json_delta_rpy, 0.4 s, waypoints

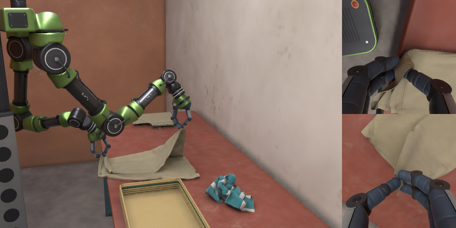R 651 -280 1014, -1 0 -100, -59 81 0, 0, tips 0 -6 142, 12 7 145, -12 8 145. L 345 -23 844, 15 -11 -98, 97 -19 17, 0, tips 0 5 142, 12 -8 145, -12 -8 145. Base. Camera -295 -1588 1539, 54 80 -28, 83 -56 0

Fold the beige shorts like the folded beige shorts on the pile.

{"right": {"position": {"x": -10.0, "y": -52.5, "z": -40.4}, "rotation": {"roll": 2.2, "pitch": 1.3, "yaw": -2.1}, "thumb": {"thumb_x": 0.0, "thumb_y": 13.1, "thumb_z": -7.7}, "index": {"index_x": 0.0, "index_y": -12.5, "index_z": -5.8}, "middle": {"middle_x": 0.0, "middle_y": -12.7, "middle_z": -5.6}}, "left": {"position": {"x": 0.2, "y": 0.5, "z": -0.1}, "thumb": {"thumb_x": 0.0, "thumb_y": -13.2, "thumb_z": -7.2}, "index": {"index_x": 0.0, "index_y": 11.8, "index_z": -5.5}, "middle": {"middle_x": 0.0, "middle_y": 13.6, "middle_z": -6.2}}, "base": {"forward": 0.0, "left": 0.1, "turn_left": 0.0}}
